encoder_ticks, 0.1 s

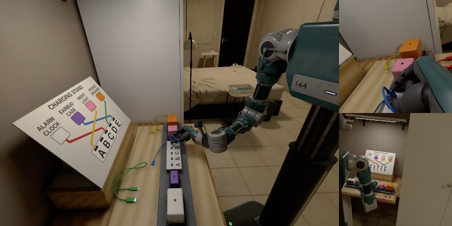R joints -8 11 -21 109 -63 -89 146, 451 -269 92, 78 -35 -52, -34 -93 13, 4, tips 14 33 125, 16 59 126, 6 45 64, -10 43 57, -22 41 52. Torso joints 841. Base. Camera 628 282 556, -25 -84 -49, -95 31 -5
1955,2177,1810,3287,1334,1031,3713,4,14,33,125,16,59,126,6,45,64,-10,43,57,-22,41,52,841,0,0,2048

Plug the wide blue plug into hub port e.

1946,2182,1819,3301,1359,1050,3722,0,16,42,123,17,51,124,6,45,64,-10,43,57,-22,41,52,841,0,0,2048
